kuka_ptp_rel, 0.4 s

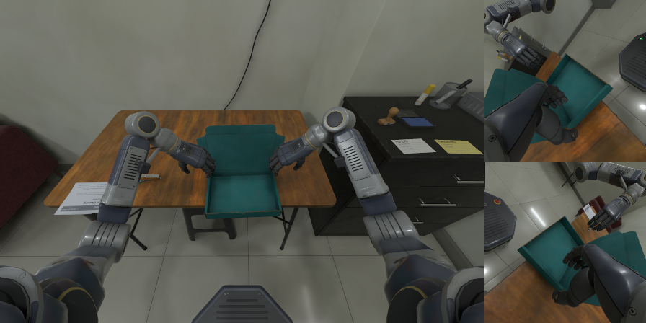R joints 35 54 -47 81 74 -101 -76, 511 -156 146, 20 -2 -98, -21 98 -7, 60, tips 15 9 124, 21 84 125, 4 84 125, -13 85 121, -27 86 109. L joints 33 48 -39 87 65 -104 -71, 498 158 147, 19 5 -98, 11 99 7, 59, tips 15 -10 124, 21 -84 125, 4 -84 125, -12 -85 122, -28 -87 109. Torso joints 528. Base. Head 0 48. Camera 113 0 638, 67 0 -75, 0 -100 0

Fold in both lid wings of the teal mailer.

R: PTP_REL {A1 0.57, A2 1.74, A3 -0.19, A4 1.80, A5 -1.40, A6 2.30, A7 -12.60}
R: GRIP(59.9)
L: PTP_REL {A1 0.80, A2 2.19, A3 -0.93, A4 1.41, A5 -0.88, A6 2.05, A7 -12.92}
L: GRIP(59.3)
